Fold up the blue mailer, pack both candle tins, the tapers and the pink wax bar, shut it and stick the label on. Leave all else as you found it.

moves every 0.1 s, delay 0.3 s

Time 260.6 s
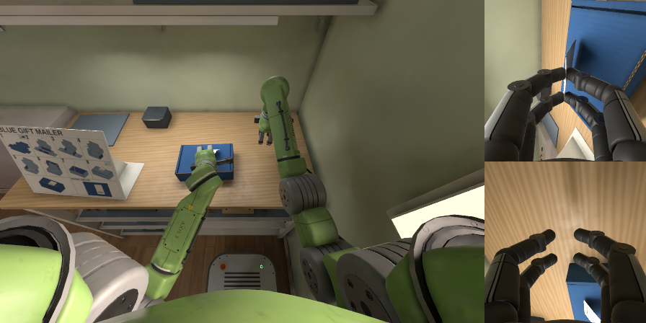C555 R523629376500598518490518402023t518480647i518519646m482519647r482481646e536598296 L463626352484556581511583445000t519506646i518494645m482493646r482505646e441611233 E500555

Le504533509
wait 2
R479497500500498500500e500499501 L500500499e501506501
R458495501500497500500 L500501499
R445493501500496499500
R444492501500496499500
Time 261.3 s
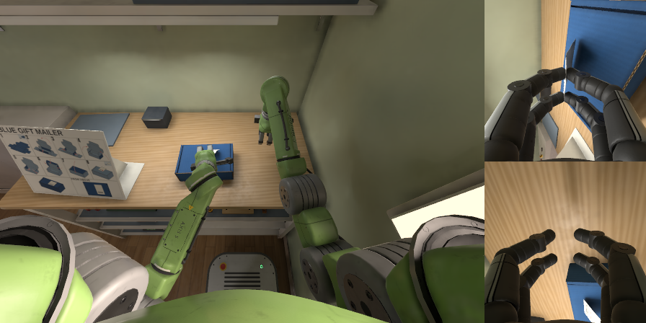C555 R523629376500598518490518402023t518480647i518519646m482519647r482481646e536598296 L463626352484556581511583445000t519506646i518494646m482493646r482505646e441611233 E500555

R445493500500496500500 L500501499
R447493500500496500500
R448493501501496500500 L501501498
R449494501501497500500 L501502499
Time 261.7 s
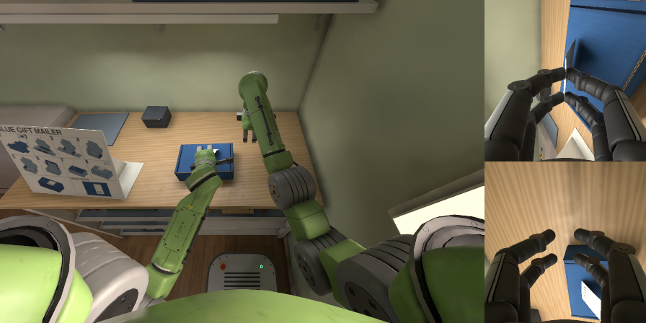C555 R504626377500599517496517402023t518480647i518519646m482519647r482481646e527593299 L463626352483556581511583445000t519506646i518494646m482493646r482505646e441612234 E500555

R455501499500498500500 L501506500
R463509498 L500511502
R471516497500499501500 L500514502
R476519497500499501500 L501513502
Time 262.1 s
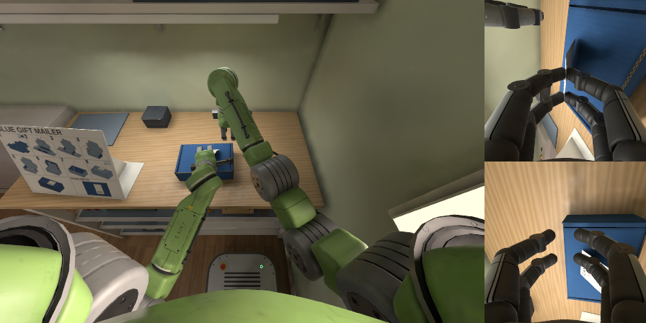C555 R482623378500599517501517401023t518480647i518519646m482519647r482481646e516586303 L463626351484556581511583445000t519506646i518494645m482493646r482505646e441612233 E500555

R479520496498500501500 L502510501
R482520497496500500500 L502506500
R486519498496500500500 L501503499
R491517498497500501500 L500502499
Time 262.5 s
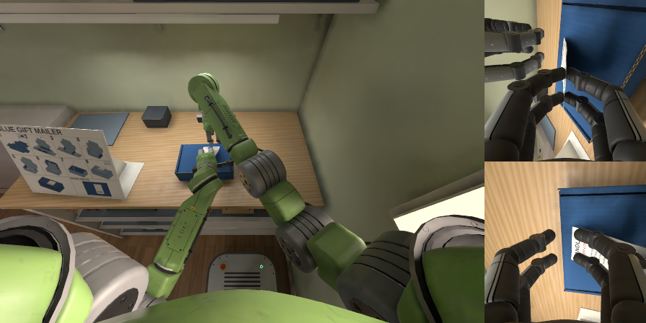C555 R468629377500599516502516401023t518480647i518519646m482519647r482481646e509585304 L463632353483556581511583445000t519506646i518494645m482493646r482505646e442614233 E500555

R497515498498500501500
R500513499
R502513499499500500500
R501511499
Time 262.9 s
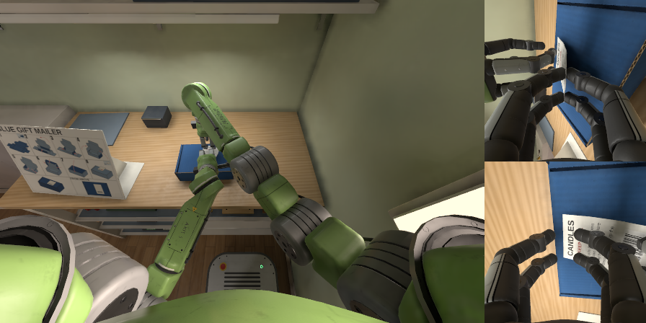C555 R462637377500599511502511401023t518480647i518519646m482519647r482481646e505584306 L463634353484556581511583445000t519506646i518494645m482493646r482505646e442614233 E500555

R501509499
hold
Rm500501501
hold
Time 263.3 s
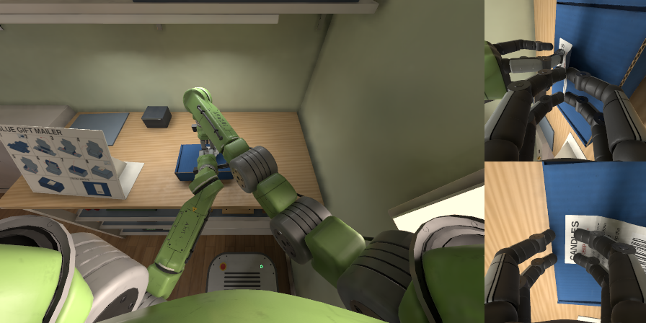C555 R461642377500600509502509400022t518480647i518519646m482518646r482481646e505585307 L463634353484556581511583445000t518507646i518495645m482493646r482505646e441614234 E500555

Ri500501502m500501502 Lt500494497i500508496m500508496r500492496
R502508499500500500500 Lt500498499i500503499m500503499r500497499
Rm500502502 Lt500501500i500499500m500499500r500501500
Lt500501500m500499500
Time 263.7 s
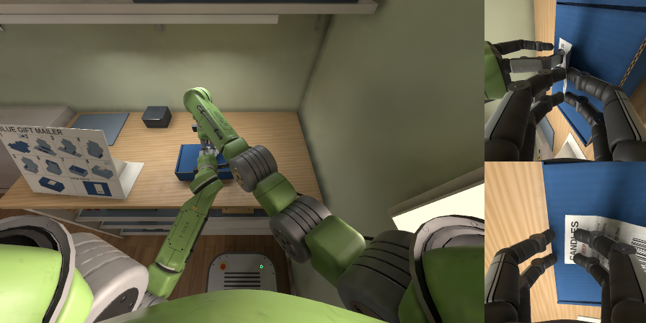C555 R461642377500600509502509400022t518480647i518519645m482518646r482481646e504585308 L462634353483556581511583445000t519507646i518495645m482493646r482505646e441614234 E500555

Ri500502502 Lt500502500i500498500m500498500r500502500
Lt500502500i500497500m500497500r500503500
Rm500503502 Lt500506500i500493500m500494500r500508500
L501500500t500512500i500488501m500489501r500515500
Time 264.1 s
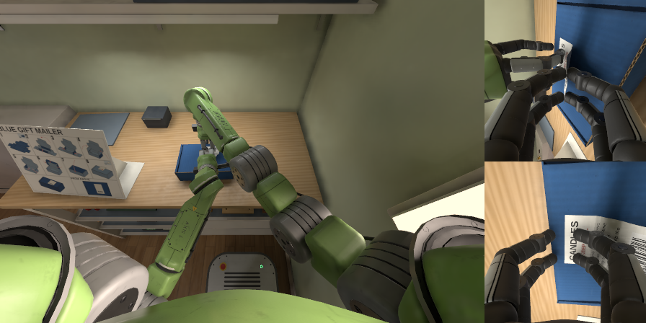C555 R461642377499600509502509400022t518480647i518518646m482518646r482481646e505585308 L463634353484556581511583445000t519508647i518494646m482492646r482506646e441614234 E500555

Lt500519499i500483501m500484501r500522499
Ri500503503m500504502 Lt500524498i500481501m500481500r500527498
Lt500524497i500483500m500484500r500526497
Ri500503502 Lt500517497m500490500r500520497
